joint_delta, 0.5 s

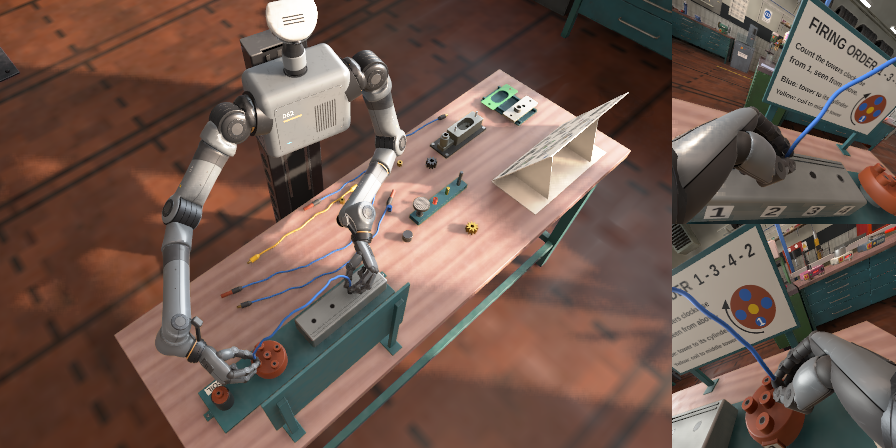R joints 20 53 0 61 110 -62 -2, 621 -431 975, 10 86 -50, 99 -13 -3, 9, tips 14 31 123, 24 57 125, 6 56 125, -14 43 57. L joints 10 17 -51 100 -30 -37 124, 542 -90 963, 35 -81 -47, -92 -38 -2, 4, tips 18 -36 123, 24 -54 124, 6 -60 124, -13 -42 57. Torso joints 735. Base. Camera 1117 -396 2282, -50 23 -83, 46 89 -3

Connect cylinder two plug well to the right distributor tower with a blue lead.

R494505501511500499509506t500496500i500504500m500504500r500500500 L505503497513523475484526t498514501i501485501m500490501r500502509 B500500500
